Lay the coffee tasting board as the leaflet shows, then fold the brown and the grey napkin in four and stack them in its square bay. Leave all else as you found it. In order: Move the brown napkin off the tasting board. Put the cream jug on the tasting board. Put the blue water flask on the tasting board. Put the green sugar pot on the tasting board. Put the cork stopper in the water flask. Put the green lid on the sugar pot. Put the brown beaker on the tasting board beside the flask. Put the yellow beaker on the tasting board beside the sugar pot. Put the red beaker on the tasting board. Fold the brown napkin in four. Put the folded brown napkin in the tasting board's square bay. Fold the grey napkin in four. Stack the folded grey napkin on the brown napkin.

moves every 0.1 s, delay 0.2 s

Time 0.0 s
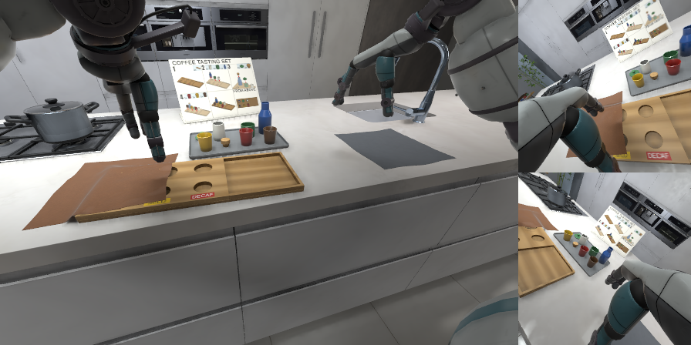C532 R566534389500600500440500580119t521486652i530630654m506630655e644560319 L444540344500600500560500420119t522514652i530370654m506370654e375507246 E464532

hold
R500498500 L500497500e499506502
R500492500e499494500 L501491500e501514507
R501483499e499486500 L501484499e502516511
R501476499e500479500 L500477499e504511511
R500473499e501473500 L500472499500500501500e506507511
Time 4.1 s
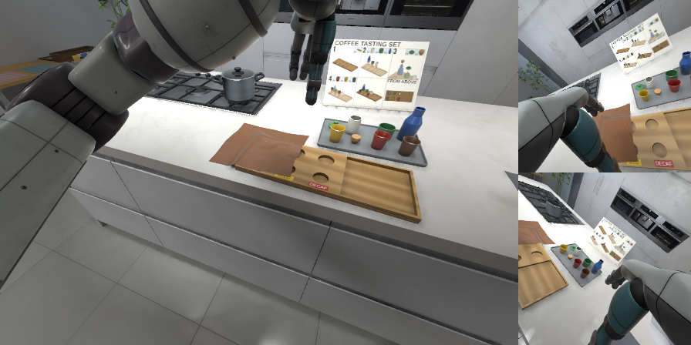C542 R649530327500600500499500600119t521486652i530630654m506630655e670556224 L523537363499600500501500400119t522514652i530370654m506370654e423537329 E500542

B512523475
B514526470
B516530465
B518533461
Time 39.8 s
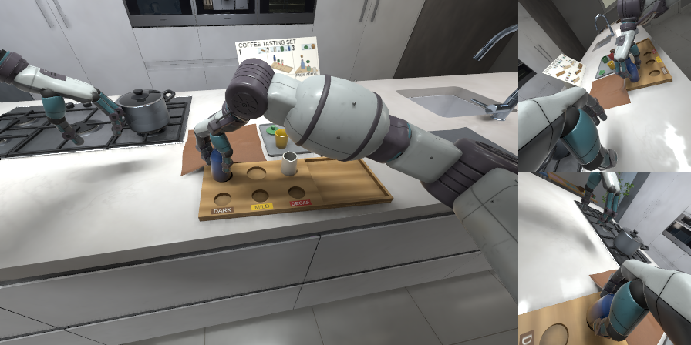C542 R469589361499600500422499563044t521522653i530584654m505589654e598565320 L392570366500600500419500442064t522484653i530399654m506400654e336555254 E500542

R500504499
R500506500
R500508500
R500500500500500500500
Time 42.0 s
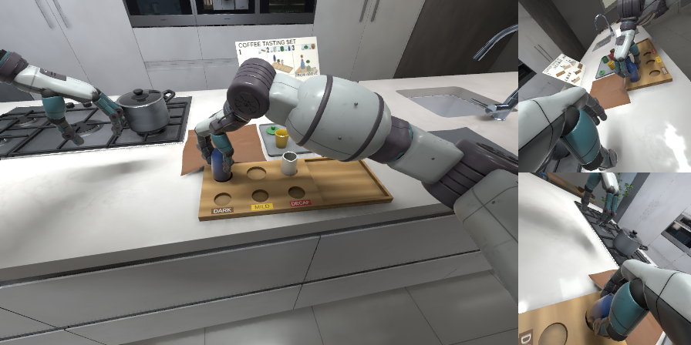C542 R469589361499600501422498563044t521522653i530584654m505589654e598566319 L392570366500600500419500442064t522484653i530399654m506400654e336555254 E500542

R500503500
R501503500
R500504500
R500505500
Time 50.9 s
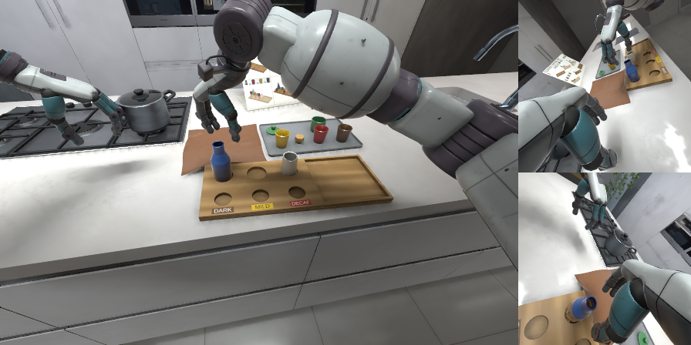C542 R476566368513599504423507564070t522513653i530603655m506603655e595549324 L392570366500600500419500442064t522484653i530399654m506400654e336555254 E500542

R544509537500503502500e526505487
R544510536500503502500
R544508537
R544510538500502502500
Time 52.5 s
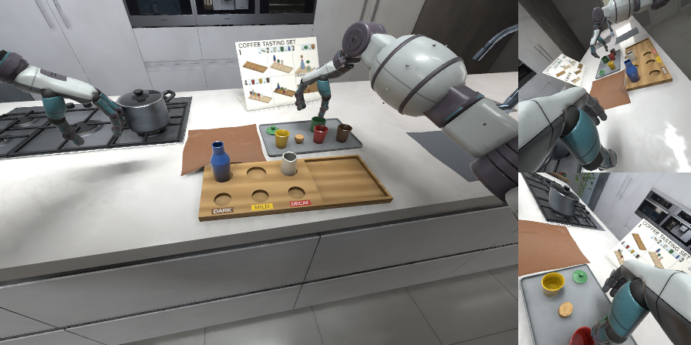C542 R547580429501600500433501574070t522513653i530603655m506603655e613556314 L392570366500600500419500442064t522484653i530399654m506400654e335555254 E500542

R506512505
hold
hold
hold
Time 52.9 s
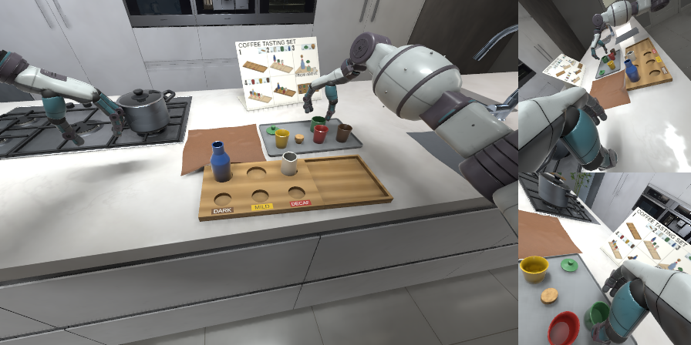C542 R555587436500600499434500575070t522513653i530603655m506603655e610558315 L392570366500600500419500442064t522484653i530399654m506400654e336555254 E500542

R500502501
R502513502
R503524502
R502530501
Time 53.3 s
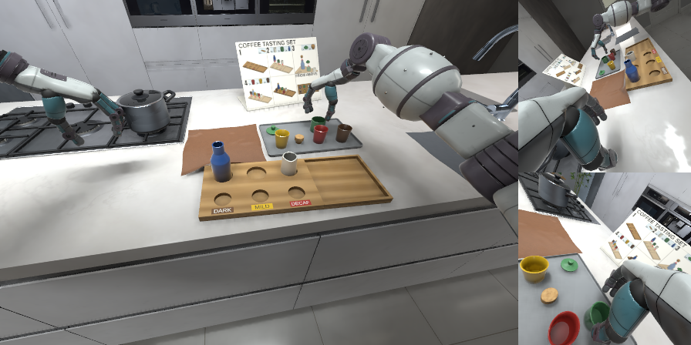C542 R555587436500600500434500575070t522513653i530603655m506603655e610558315 L392570366500600500419500442064t522484653i530399654m506400654e336555254 E500542

R501526500e502510497
R500516500
hold
hold
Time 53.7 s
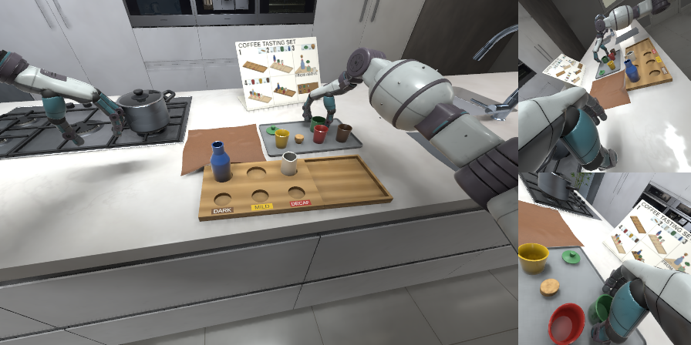C542 R556598437500600500434500575070t522513653i530603655m506603655e610562314 L392570366500600500419500442064t522484653i530399654m506400654e335555254 E500542

Rt500502500i500498500m500498500
Rt500506500i500495500m500495500
Rm500495500
Ri500495500m500495500
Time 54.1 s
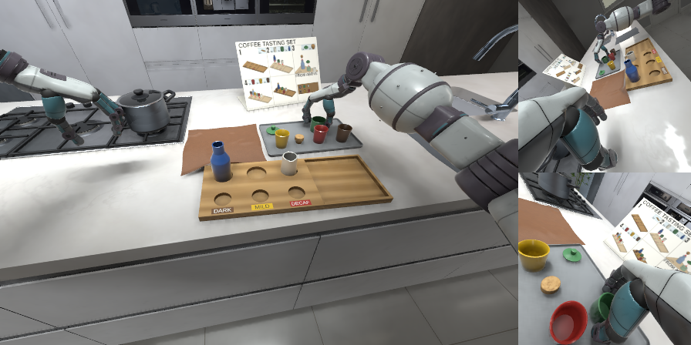C542 R556598437500600500434500575069t522513653i530602655m506603655e611562314 L392570366500600500419500442064t522484653i530399654m506400654e336555254 E500542

Rt500504500i500495500m500495500
Ri500495500m500495500
Rt500504500i500495500m500495500
Rt500504500i500495500m500495500
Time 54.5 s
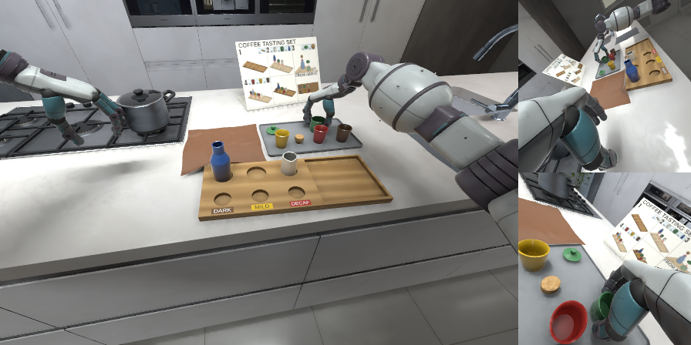C542 R556598437500600500434500575055t522519653i530595655m506595655e611562314 L392570366500600500419500442064t522484653i530399654m506400654e336555254 E500542

Rt500499500i500495500m500499500
Rt499500500i500499500
Rt500509499i500496499m500497499
Rt501520497i500491498m500494498
Rt502525495i499486497m500491498
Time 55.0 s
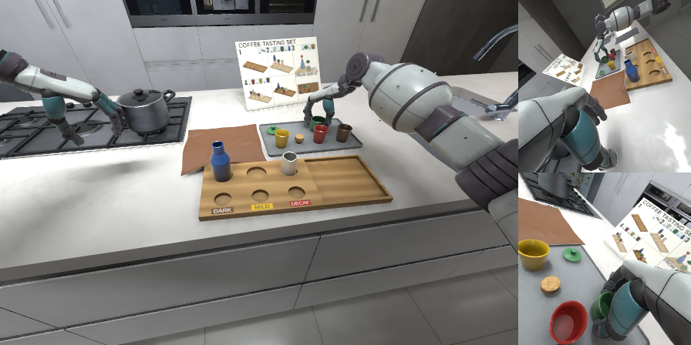C542 R556598437500600500434500575052t521519653i530591655m506593655e611562314 L392570366500600500419500442064t522484653i530399654m506400654e336555254 E500542

hold
Rt501524495i499485497m500489497
hold
hold
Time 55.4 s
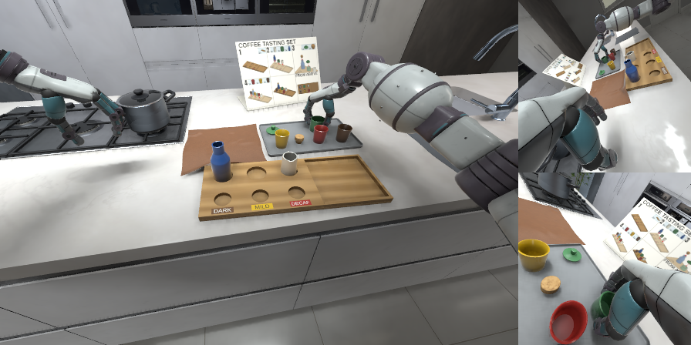C542 R556598437500600500434500575047t522523653i530590654m505593655e611562314 L392570366500600500419500442064t522484653i530399654m506400654e336555254 E500542

R500487500
R498472499
R493456493
R486453484
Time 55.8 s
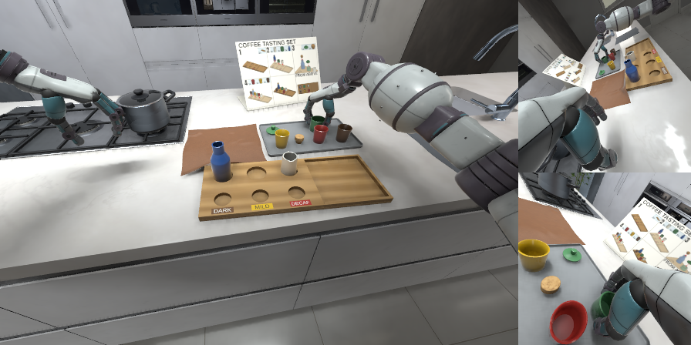C542 R556597437500600500434500575047t522523653i530589654m505592654e611562314 L392570366500600500419500442064t522484653i530399654m506400654e335555254 E500542

R477460473500499500500e514486494
R468474464
R463488458500498500500
R461496456
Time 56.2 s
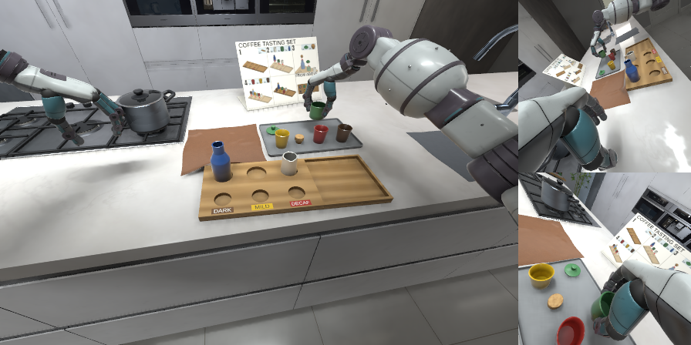C542 R549579429500600500434500575047t522523653i530589654m505592654e616555313 L392570366500600500419500442064t522484653i530399654m506400654e336555254 E500542

R461500455499498501500
R461500455499498501500e509504493
R460501455
R460500455499498500500
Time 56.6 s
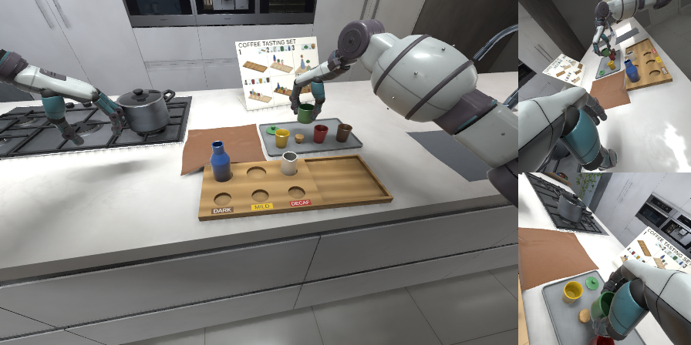C542 R535577413500600501433500574047t522523653i530589654m505592654e620558309 L392570366500600500419500442064t522484653i530399654m506400654e335555254 E500542

R460500455
R460500456499498500500
R460500455499498501500t500523495m501490498e497502502
R461501455499498501500e495501503
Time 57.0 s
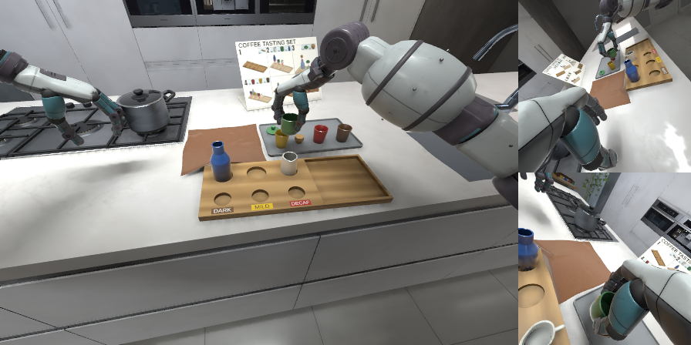C542 R518577393501600501431500572047t522523653i530589654m505592654e621560308 L392570366500600500419500442064t522484653i530399654m506400654e336555254 E500542

R462504456499498500500e494502504
R463509458
R470519466499499500500
R478527475
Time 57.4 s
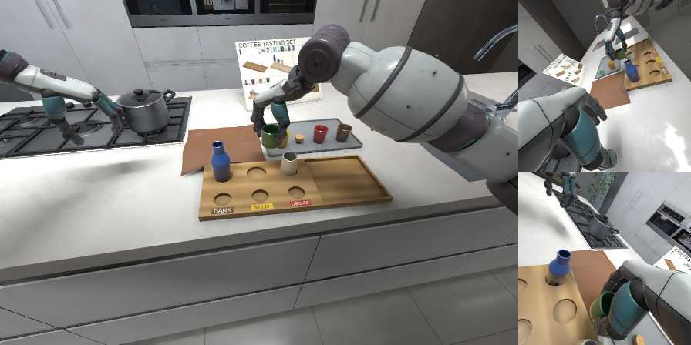C542 R504578377500600501429500571047t522523653i530589654m505592655e619560309 L392570366500600500419500442064t522484653i530399654m506400654e336555254 E500542

R489530486499499501500
R495527494
R499517499
hold
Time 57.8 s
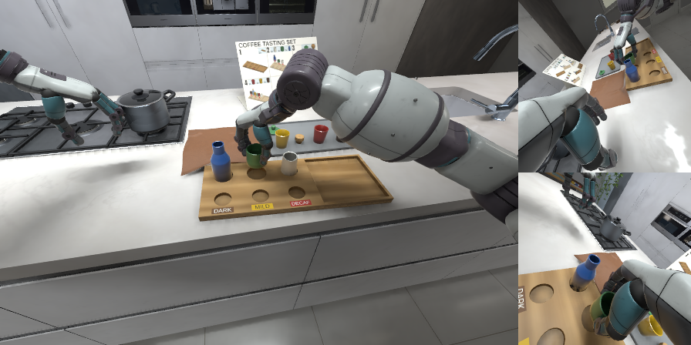C542 R494589365500600500428500570047t522523653i530589654m505592655e617568309 L392570366500600500419500442064t522484653i530399654m506400654e336555254 E500542

hold
hold
hold
R502502500
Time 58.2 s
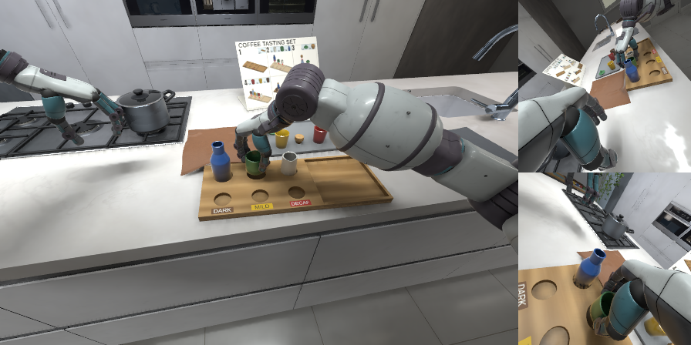C542 R494592365500600500428500570047t522523653i530589654m505592655e617569309 L392570366500600500419500442064t522484653i530399654m506400654e336555254 E500542

R503504499
R503505499
R501504499
R500503500
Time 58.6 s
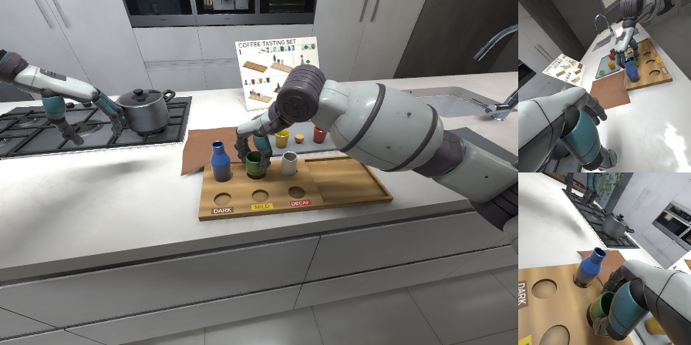C542 R495592365500600500428500570047t522523653i530589654m505592655e617569308 L392570366500600500419500442064t522484653i530399654m506400654e336555254 E500542

R500502500
R500502500
R500503500
R500503500
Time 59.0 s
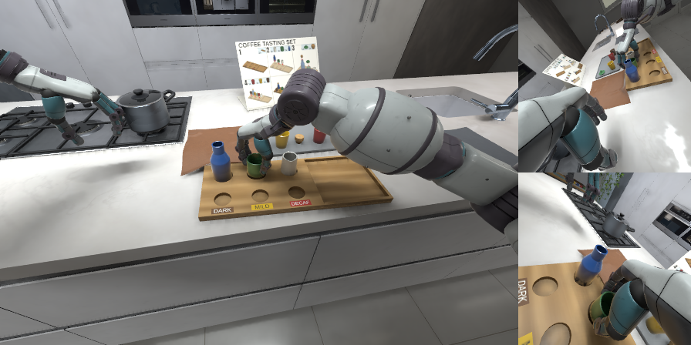C542 R495594365500600500428500570047t522523653i530589654m505592655e618570308 L392570366500600500419500442064t522484653i530399654m506400654e336555254 E500542

R500503500
R500504500
R500504500
R500504500
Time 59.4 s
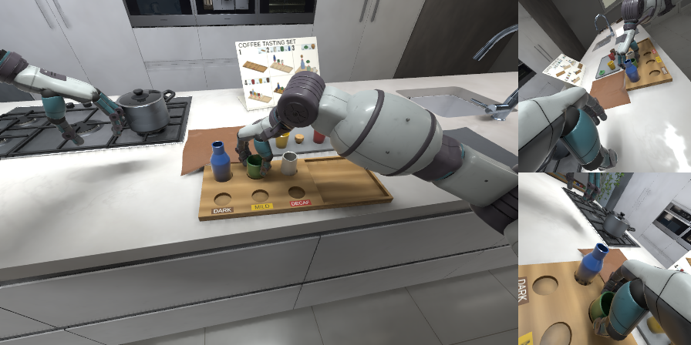C542 R495595365500600500428500570047t522523653i530589654m505592655e618570307 L392570366500600500419500442064t522484653i530399654m506400654e336555254 E500542

R500504500
R500505499
hold
R500501500
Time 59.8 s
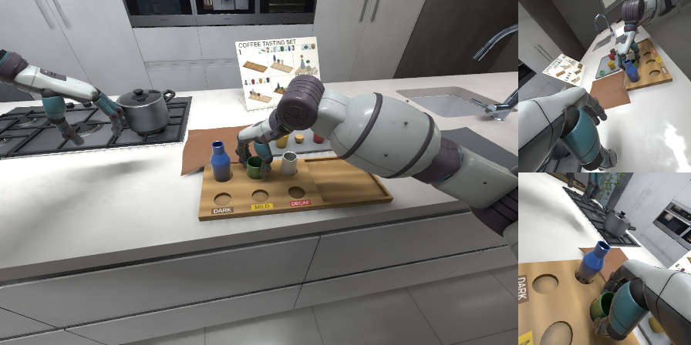C542 R495597365500600500428500570047t522523653i530589654m505592655e618572307 L392570366500600500419500442064t522484653i530399654m506400654e336555254 E500542

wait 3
R500501500
R500503500
R500504500
R500500500
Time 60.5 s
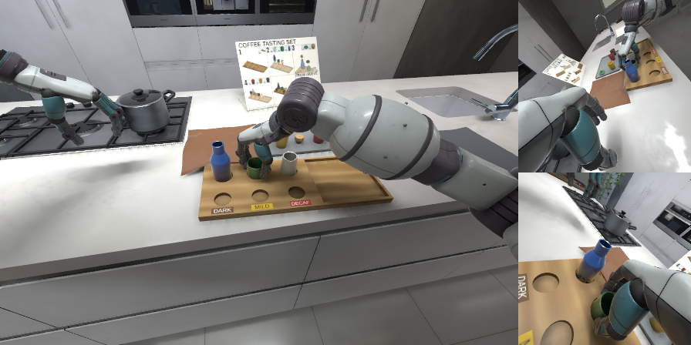C542 R495598365500600500428500570047t522523653i530589654m505592655e618572307 L392570366500600500419500442064t522484653i530399654m506400654e336555254 E500542

hold
Rt502524495
R500500500
hold
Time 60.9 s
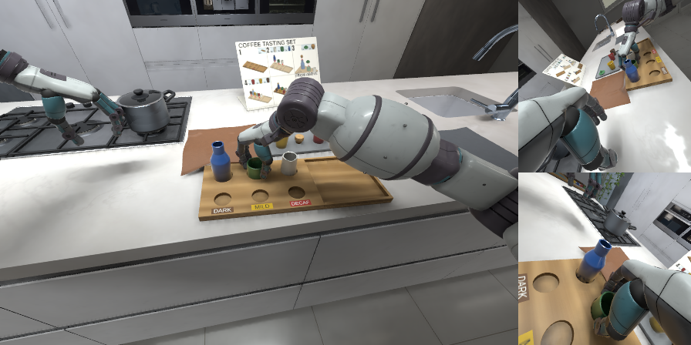C542 R495598365500600500428500570047t522523653i530589654m505592655e618572307 L392570366500600500419500442064t522484653i530399654m506400654e336555254 E500542

hold
Rt501517497i500490498m501493498
Rt500505500i500497500m500498500
Rt500499500i500501500m500501500
hold
Ri500501500m500501500
Rt500499500i500501500m500501500
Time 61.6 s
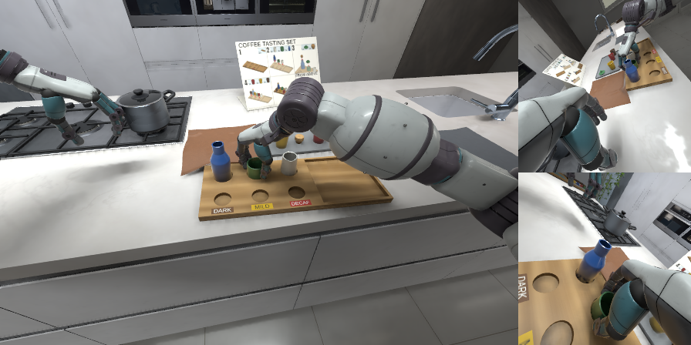C542 R495598365500600500428500570051t522521653i530591655m505593655e618572307 L392570366500600500419500442064t522484653i530399654m506400654e336555254 E500542

Rt500497500i500503500m500503500
Rt500493500i500509500m500507500
Rt499492500i500511500m501508500
Rt499495500i500508500
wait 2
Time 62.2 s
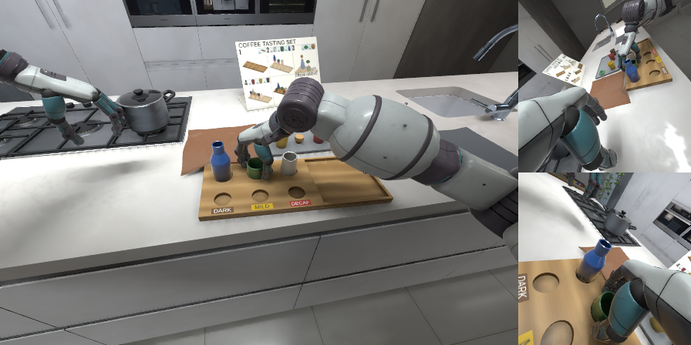C542 R495598365500600500428500570066t522514653i530601655m505601655e618572307 L392570366500600500419500442064t522484653i530399654m506400654e336555254 E500542

R500497500
R501487501
R503475504t500504500i500498500m500497499
R509465512t500507500i500494500m500494499
R517463521500501500500i500491500m500491500
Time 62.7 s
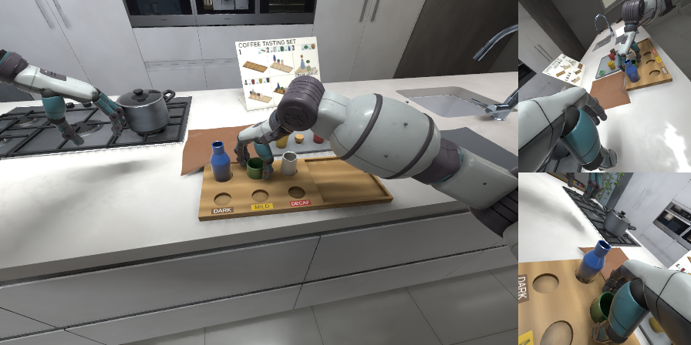C542 R495594365500600500428500570069t521513653i530602655m506602655e618570307 L392570366500600500419500442064t522484653i530399654m506400654e336555254 E500542

R526471532500502500500t500505500i500495500m500495500
R532484539500502500500t500504500i500495500m500495500e508486498
R535494543500502500500i500496500m500497500
R536498544500503500500t500503500
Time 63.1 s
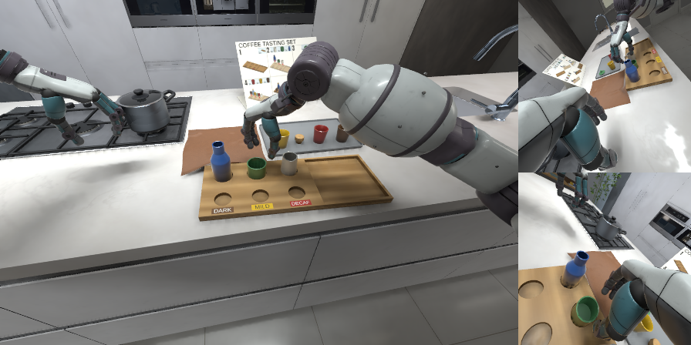C542 R501582373500600500429500570055t521520653i530595655m506595655e619565309 L392570366500600500419500442064t522484653i530399654m506400654e336555254 E500542

R536500544
R535501543501502499500t500508499i500495499m500497499
R535502543501502499500t499500500i499500500m500499500
R534504542501503500500t499500500i500501500
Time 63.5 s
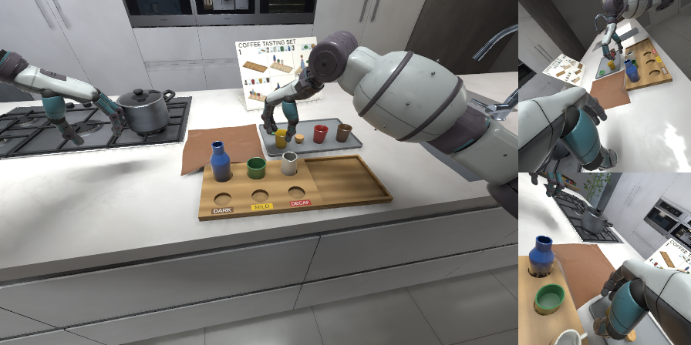C542 R515581390499600499431500572048t522523653i530591655m506592655e621562308 L392570366500600500419500442064t522484653i530399654m506400654e335555254 E500542

R532510539501503500500t500498500e498498502
R527518533m500501500
R518522521
R508522510
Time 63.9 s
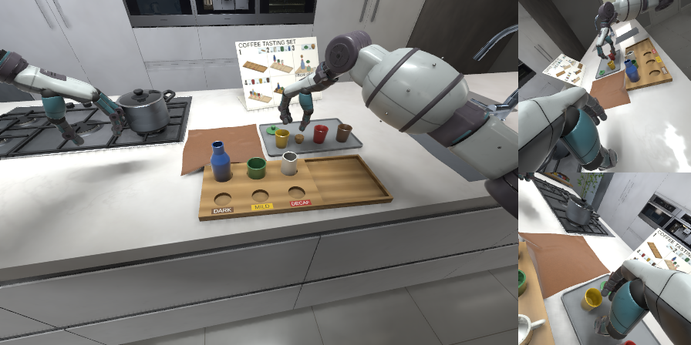C542 R529583408500600499433500575046t521525653i530591654m506591654e620561308 L392570366500600500419500442064t522484653i530399654m506400654e336555254 E500542

R502513503
R500505500
hold
hold
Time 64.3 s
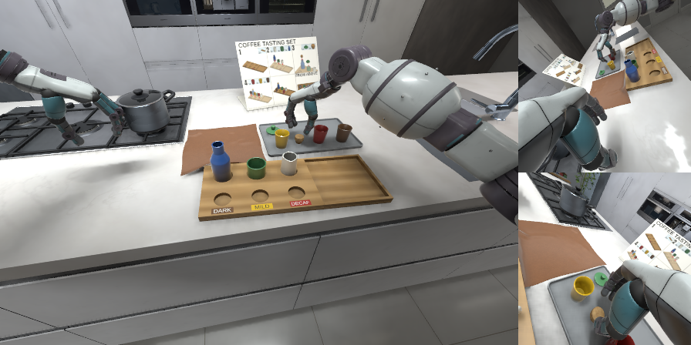C542 R534590414500600500434500575046t521525653i530591654m506591654e619564308 L392570366500600500419500442064t522484653i530399654m506400654e335555254 E500542

R501511499
R502522499
R503528499
R502523500
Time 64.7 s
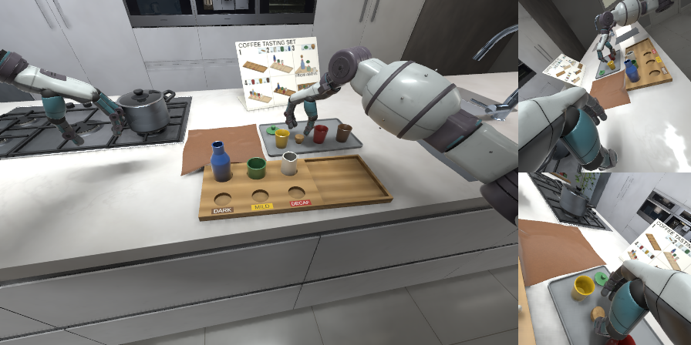C542 R534591414500600500434500575046t521525653i530591654m506591654e620565308 L392570366500600500419500442064t522484653i530399654m506400654e336555254 E500542

R501514500
R500505500
hold
Rt500501500i500499500m500498500
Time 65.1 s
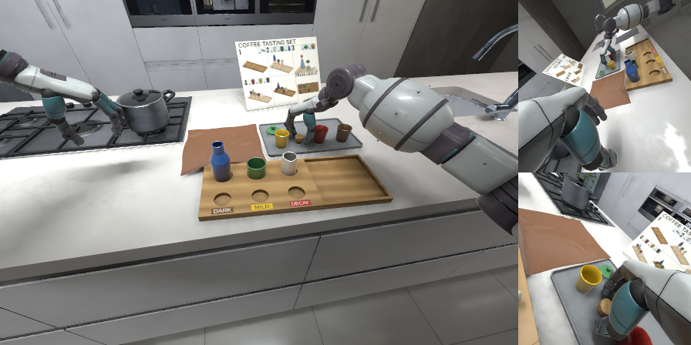C542 R535601413500600500434500575046t521525653i530591654m506591654e620569306 L392570366500600500419500442064t522484653i530399654m506400654e335555254 E500542

R500500500t500504500i500495500m500495500
hold
Rt500504500i500495500m500495500
Rt500503500i500495500m500495500
Rt500503500m500495500
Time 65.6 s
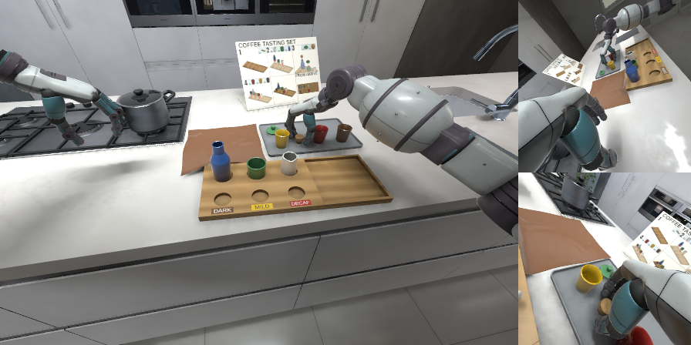C542 R535601413500600500434500575038t521528653i530587654m506587654e620569306 L392570366500600500419500442064t522484653i530399654m506400654e336555254 E500542

Rt500503500i500495500m500495500
Rt500503500i500495500m500495500
Rt500504500i500495500m500495500
Rt500499500i500495500m499500500
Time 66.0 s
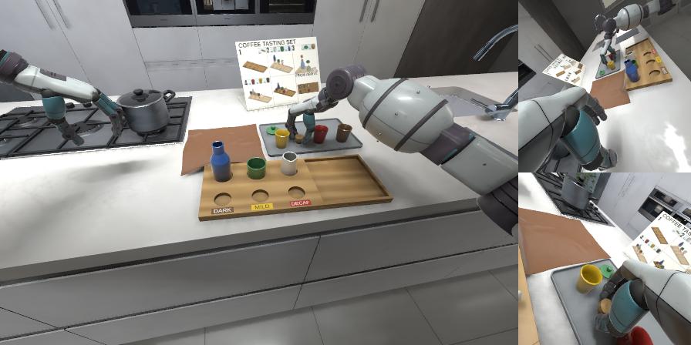C542 R535601413500600500434500575030t522531653i530582655m506582654e620569306 L392570366500600500419500442064t522484653i530399654m506400654e336555254 E500542

Rt500504499i500498499m500499499
Rt501513497i500493498m500496498
Rt502522494i499489496m501493497
Rt501516496i499491497m500494498
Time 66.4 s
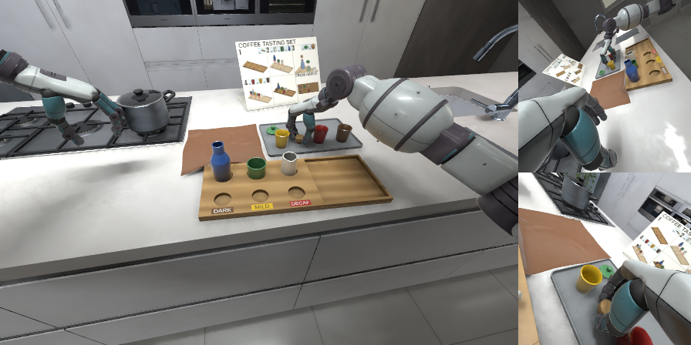C542 R535601413500600500434500575028t521531653i530578655m505580655e620569306 L392570366500600500419500442064t522484653i530399654m506400654e336555254 E500542

Rm500493498
Ri500490497
hold
hold
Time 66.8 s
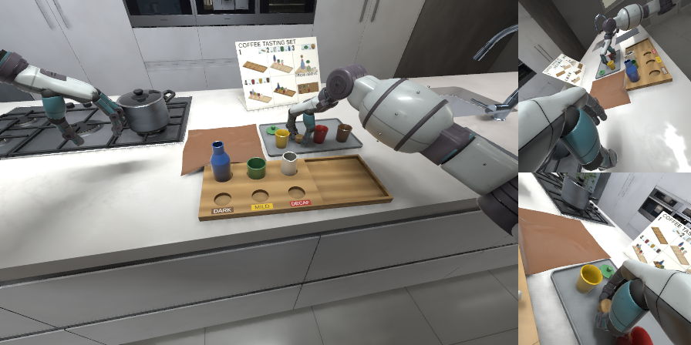C542 R535601413500600500434500575024t522534653i530577654m505579654e620569306 L392570366500600500419500442064t522484653i530399654m506400654e336555254 E500542

R500487500e501491502
R499473500e501485504
R495458497t501516496e499479507
R488455491t501515497
R475459482500499500500
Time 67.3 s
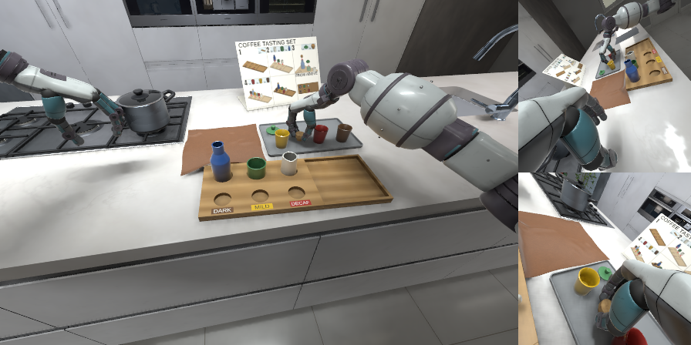C542 R535596413500600501434500575024t522534653i530577654m505579654e620566307 L392570366500600500419500442064t522484653i530399654m506400654e335555254 E500542

R464472473499497500500
R457481468499497500500t501517496
R455483467500497500500t501519495i499489497m501493498
R455483466500496500500t501521494i499488496m501492497e489492509
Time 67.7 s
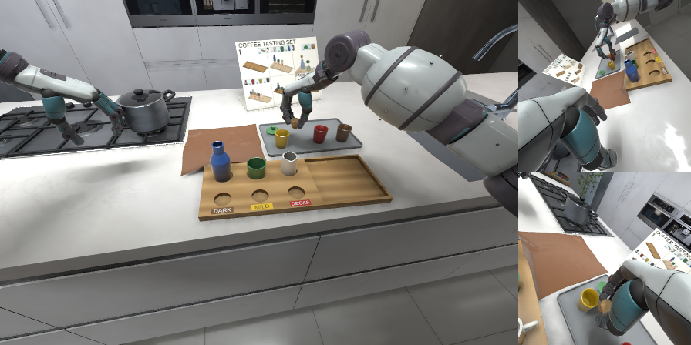C542 R526581406500600500433500574024t522534653i530577654m505579654e619560309 L392570366500600500419500442064t522484653i530399654m506400654e336555254 E500542

R456483466499496500500t501522494i499487496m501491497
R456483466499497500500
R455485466499497500500
R455484467500497500500
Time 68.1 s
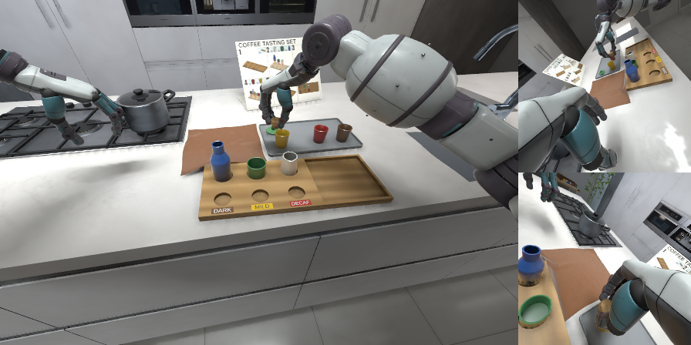C542 R506573391500600500429500570024t522534653i530577654m505579655e613557314 L392570366500600500419500442064t522484653i530399654m506400654e336555254 E500542

R455484466500496500500e478491513
R455484466499496500500e478488513
R456484466499497501500
R457487467499497501500
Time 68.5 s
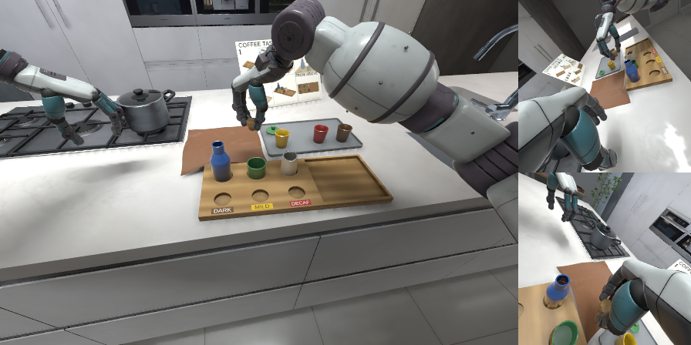C542 R488567377501600501426500567024t522534653i530577654m505579655e604554319 L392570366500600500419500442064t522484653i530399654m506400654e336555254 E500542

R461492471500497500500
R472502480500498500500
R483511488
R494511495499499501500t501519494i500488496
